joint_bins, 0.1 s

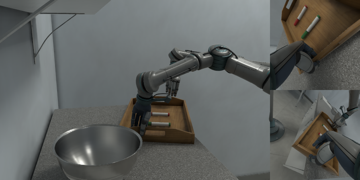R joints 92 15 98 48 -27 -106 -51, 617 -18 87, 13 0 -99, -43 90 -6, 32, tips 15 24 122, 21 71 123, 4 71 123, -12 71 119, -28 73 108. L joints 112 -11 -66 83 -123 92 19, 546 446 35, -1 41 -91, -47 80 36, 7, tips 17 -37 120, 23 -59 122, 5 -59 120, -12 -61 120, -27 -63 108. Torso joints 784. Camera 62 1227 455, 53 -81 -25, -84 -55 0

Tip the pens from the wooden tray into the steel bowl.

128 127 128 126 128 127 127 89 128 128 128 128 128 128 128 128 128 128 128 128 128 128 128 128 128 128 128 128 128 128 0 128 128 128 128 128 128 128 128 128 128 128 128 128 128 128 128
